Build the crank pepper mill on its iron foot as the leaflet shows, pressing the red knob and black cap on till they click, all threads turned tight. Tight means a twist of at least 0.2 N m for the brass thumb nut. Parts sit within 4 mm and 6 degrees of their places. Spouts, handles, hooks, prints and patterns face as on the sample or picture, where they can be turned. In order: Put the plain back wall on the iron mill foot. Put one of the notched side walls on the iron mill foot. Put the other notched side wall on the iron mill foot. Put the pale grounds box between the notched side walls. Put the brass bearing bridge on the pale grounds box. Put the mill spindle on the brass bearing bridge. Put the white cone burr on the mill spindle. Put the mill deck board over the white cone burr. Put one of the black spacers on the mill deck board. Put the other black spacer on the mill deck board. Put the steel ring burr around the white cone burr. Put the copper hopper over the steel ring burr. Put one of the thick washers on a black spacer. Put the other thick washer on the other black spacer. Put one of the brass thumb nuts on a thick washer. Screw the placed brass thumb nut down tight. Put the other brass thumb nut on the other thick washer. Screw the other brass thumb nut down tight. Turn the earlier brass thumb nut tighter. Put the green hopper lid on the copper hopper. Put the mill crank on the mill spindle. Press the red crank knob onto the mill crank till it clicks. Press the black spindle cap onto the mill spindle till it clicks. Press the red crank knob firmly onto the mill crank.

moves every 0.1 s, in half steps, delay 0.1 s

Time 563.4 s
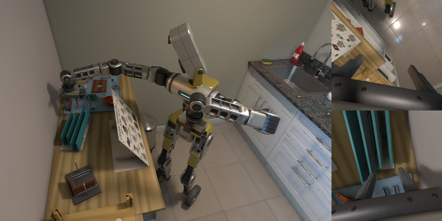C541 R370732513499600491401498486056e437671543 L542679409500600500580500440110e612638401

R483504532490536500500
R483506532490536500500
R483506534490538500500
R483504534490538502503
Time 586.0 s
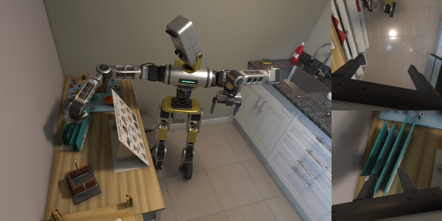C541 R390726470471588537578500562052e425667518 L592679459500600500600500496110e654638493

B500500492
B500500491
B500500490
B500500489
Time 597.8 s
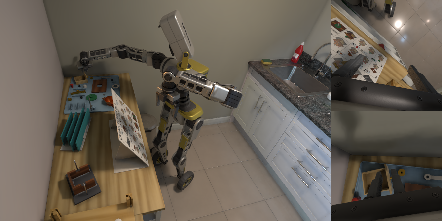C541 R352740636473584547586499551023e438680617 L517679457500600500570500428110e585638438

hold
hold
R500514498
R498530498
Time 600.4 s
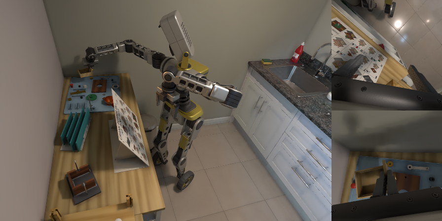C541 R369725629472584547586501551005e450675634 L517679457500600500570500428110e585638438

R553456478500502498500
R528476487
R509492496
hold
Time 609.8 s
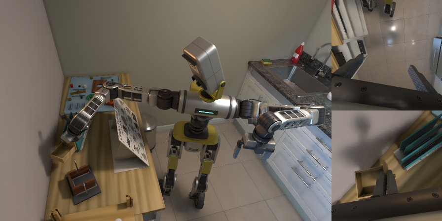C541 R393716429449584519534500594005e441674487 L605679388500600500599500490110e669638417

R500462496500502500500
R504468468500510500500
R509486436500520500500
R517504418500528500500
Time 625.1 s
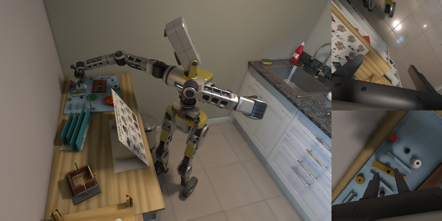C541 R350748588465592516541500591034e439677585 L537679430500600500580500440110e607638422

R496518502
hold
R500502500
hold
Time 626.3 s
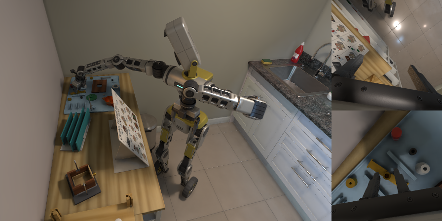C541 R349757589465593513535500594034e436682579 L537679430500600500580500440110e607638422

hold
hold
R500500500500500500466
hold
hold
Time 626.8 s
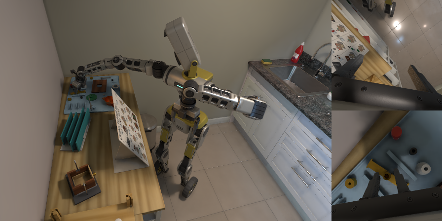C541 R349758589465593513535500594023e436682579 L537679430500600500580500440110e607638422

hold
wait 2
R500480500
R502458496
R505446470
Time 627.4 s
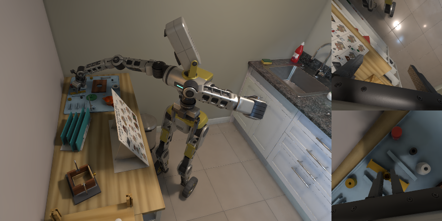C541 R349757589465593513535500594018e436682580 L537679430500600500580500440110e607638422

R510448438
R514458412
R515466402
R517472397e494482484 Le500500500
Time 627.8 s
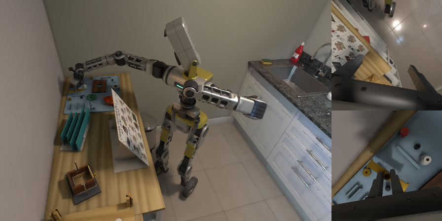C541 R351746577465593513535500594018e438676585 L537679430500600500580500440110e607638422

R517472397
R517470397
R519472397
R517472397
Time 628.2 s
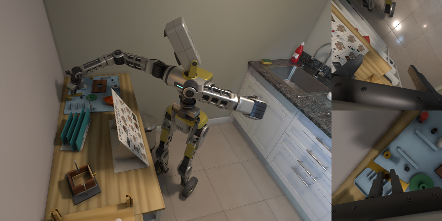C541 R355740556465593514535500593018e436673580 L537679430500600500580500440110e607638422

R517472397
R517472397
R519472397
R519472397
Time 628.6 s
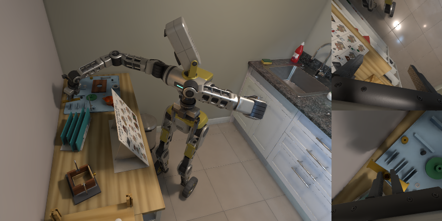C541 R358734534465593514536500593018e433670570 L537679430500600500580500440110e607638422

R517472397
R517472397
R517472397e500484418
R515476406e504486418
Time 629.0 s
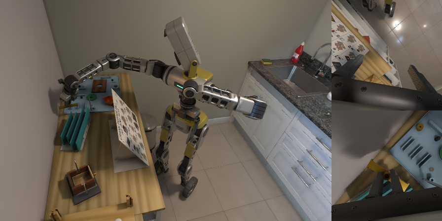C541 R362729512465593514535500593018e431667555 L537679430500600500580500440110e607638422

R514478416
R510484440
R507488462
R502494484
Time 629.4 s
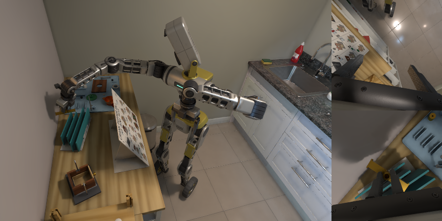C541 R365724494465593514535500593018e433666540 L537679430500600500580500440110e607638422

hold
hold
hold
B500500504
B500500513
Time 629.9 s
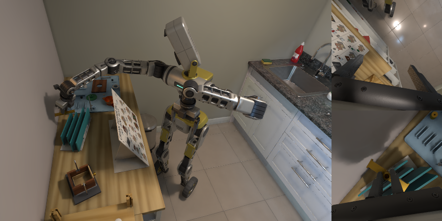C541 R365724492465593513535500594018e433666537 L537679430500600500580500440110e607638422

B500500527
R502498496 B500500542
R504498494 L504500498 B500500554
B500500564
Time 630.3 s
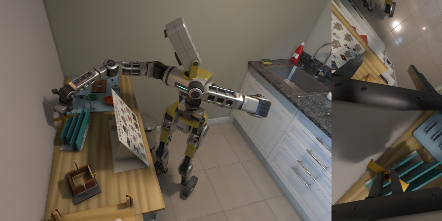C541 R368724478464593511529500596018e433666528 L544679429500600500584500446110e615638426

R502498498 B500500570
B500500574
B500500574
B500500572
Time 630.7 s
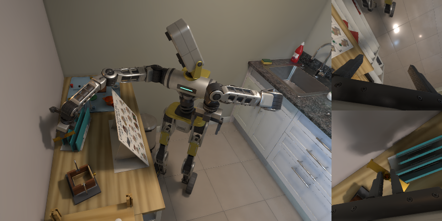C541 R383724440463593503509500600018e436666503 L565679428500600500593500464110e635638440

B500500566
B500500557
B500500546
B500500533
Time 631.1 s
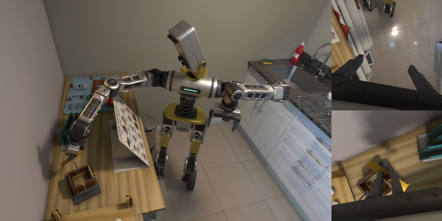C541 R404724408463593496489500599018e443666479 L585679432500600500598500483110e651638457

R496498503 B500500519
L497500501
R496500503
R499500502
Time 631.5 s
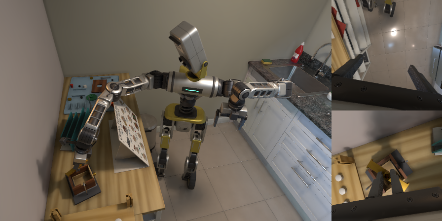C541 R412724398463593494482500598018e447666472 L591679434500600500599500489110e656638463

hold
hold
L500500500
hold
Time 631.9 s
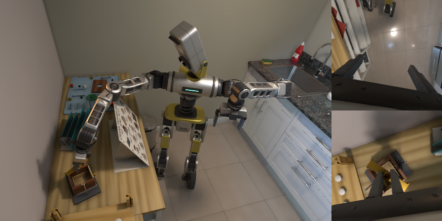C541 R412724399463593493482500598018e446666473 L591679434500600500599500489110e655638463

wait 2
R501500498500484500500
R502500497500470500500
R502500497500464500500
R502500497500462500500
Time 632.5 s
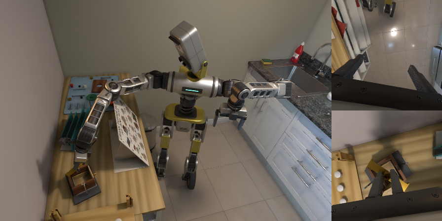C541 R412724398464593490472500596018e445665474 L591679434500600500599500489110e655638463

R503500495500462500500
R502500497500464500500
R504500497500464500500
R504500497498462499500
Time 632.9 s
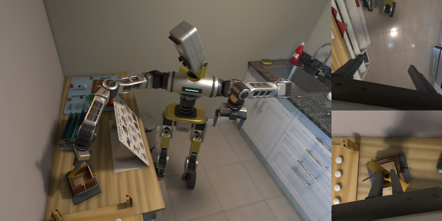C541 R412724397468593480447500585018e441666479 L591679434500600500599500489110e655638463

R503496495498462499500
R503496495500462500500
R504496497500464500500
R504496497500464500500
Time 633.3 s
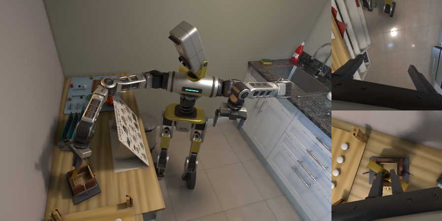C541 R413724396475593472425500567018e438667483 L591679434500600500599500489110e655638463

R504502497500462500500
R504510497500462500500
R504518497500464500500
R503526499500464500500
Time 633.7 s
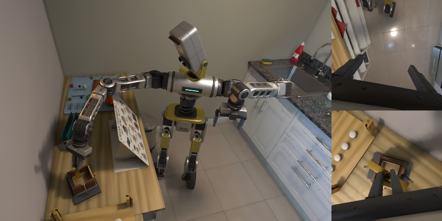C541 R414725396484593466410500544018e437668485 L591679434500600500599500489110e655638463

R503540499499470502500
R503550499500478500500
R503540499500486500500
R503522499
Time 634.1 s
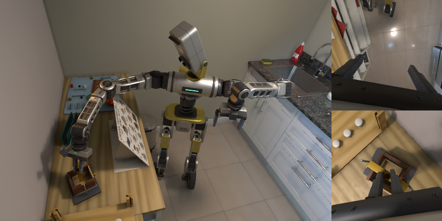C541 R414733396491593463403500523018e436672485 L591679434500600500599500489110e655638463

R502508501
hold
hold
hold
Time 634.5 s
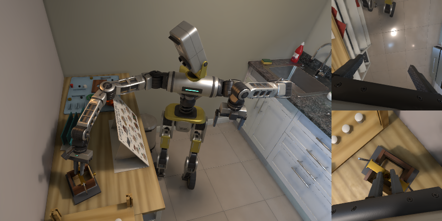C541 R414736395492593463402500520018e437674485 L591679434500600500599500489110e655638463

R499506502
R499512502
R499514502500498500500
R500510500
R500510500
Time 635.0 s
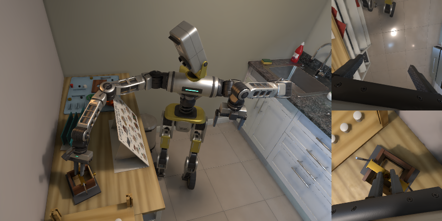C541 R414738396492593463402500520018e437675485 L591679434500600500599500489110e655638463

R500508500
hold
hold
hold
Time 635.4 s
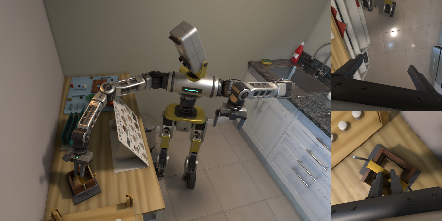C541 R414740396493593463402500520018e437676484 L591679434500600500599500489110e655638463

Re502490497 Le500500500
Re505480496
Re505476496
Re505478491
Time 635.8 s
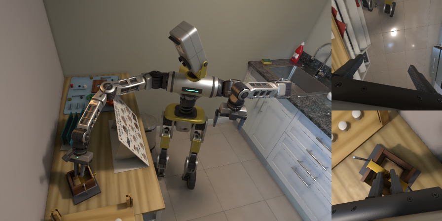C541 R414740396493593463402500519018e437674484 L591679434500600500599500489110e655638463

Re507476492
R500500500e508478491
Re509478489
Re509478491
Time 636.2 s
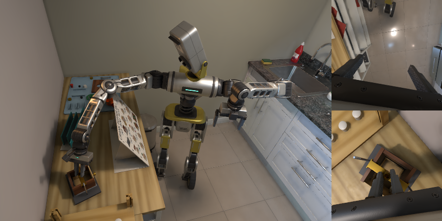C541 R414740396493593463402500519018e438669482 L591679434500600500599500489110e655638463

hold
hold
hold
R500508500
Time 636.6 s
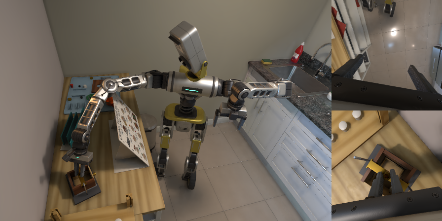C541 R414740396493593463402500519018e440666481 L591679434500600500599500489110e655638463

R500518500
R500522500
R500520500
R499516502
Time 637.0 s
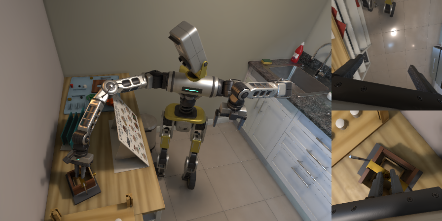C541 R414744395493593463402500519018e440668480 L591679434500600500599500489110e655638463

R500512500e497514501
hold
hold
hold
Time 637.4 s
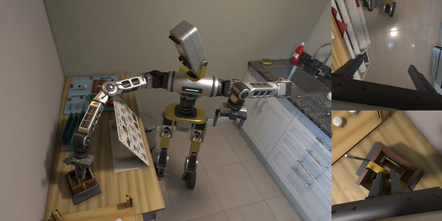C541 R414746395493593463402500519018e440670480 L591679434500600500599500489110e655638463

R499502502500500500511
hold
hold
hold
R501492498
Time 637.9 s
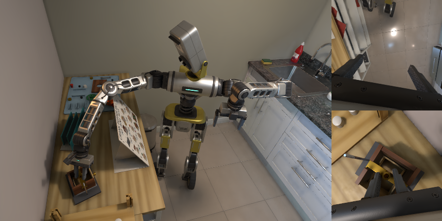C541 R414746396493593463402500519029e440670480 L591679434500600500599500489110e655638463

R500480500e494500510
R504462500e490494513
R511444501e488486521
R531436502e486480524
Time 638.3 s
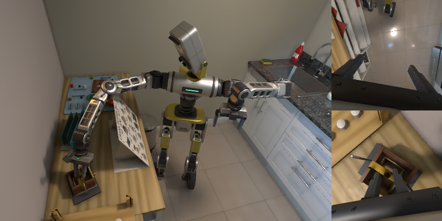C541 R415741396493593463402500519029e439670482 L591679434500600500599500489110e655638463

R555446504e488478525
R567458503
R563466503
R545476502
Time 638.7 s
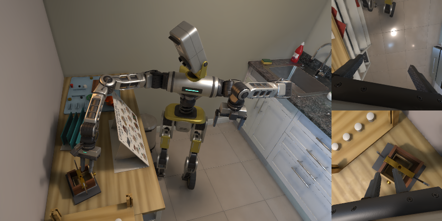C541 R426730396492593463402500520029e436665487 L591679434500600500599500489110e655638463

R522490501
hold
hold
R500500500
B500500498
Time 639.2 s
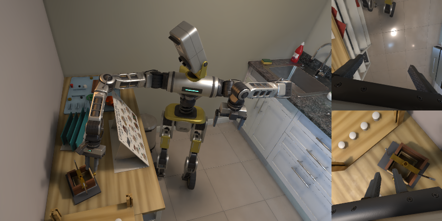C541 R430727396492593463402500520029e436663488 L591679434500600500599500489110e655638463

B500500491
B500500481
R497500501 B500500470
B500500460
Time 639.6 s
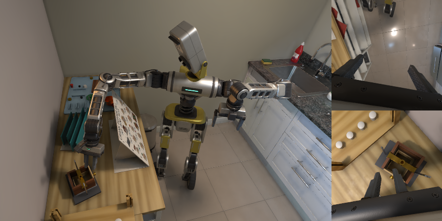C541 R427727400492593463402500522029e435663491 L588679433500600500599500486110e653638460

L498500499 B500500452
R499500502 B500500444
B500500436
R499500502500502500500 L497500501 B500500430
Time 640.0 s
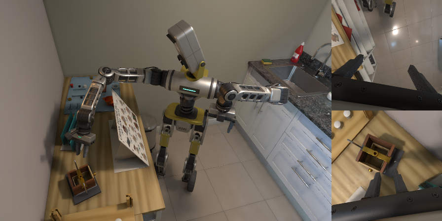C541 R410727419487593465406500535029e431663508 L574679429500600500596500473110e643638448

R498500501 B500500426
B500500422
B500500419
B500500418
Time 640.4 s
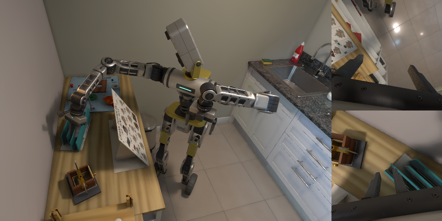C541 R390727454479593469417500555029e429663536 L552679428500600500588500453110e623638431

B500500418
B500500420
B500500423
B500500427
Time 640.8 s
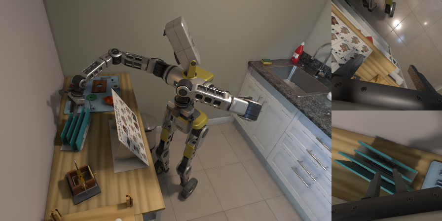C541 R377727497472593475433500574029e435663567 L528679432500600500574500433110e597638418

B500500432
B500500439
B500500447
R501500497 B500500455
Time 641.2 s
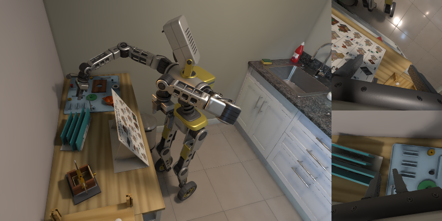C541 R374727534468593481449500586029e445663591 L509679440500600500559500419110e574638412

L502500499 B500500464
B500500474
R499500498 L501500497 B500500484
R500500496500498500500 L501500497
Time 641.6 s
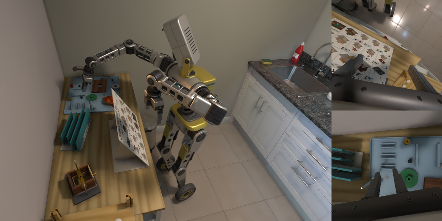C541 R376727555466593484459500591029e453663603 L499679446500600500549500413110e561638411

hold
hold
hold
hold
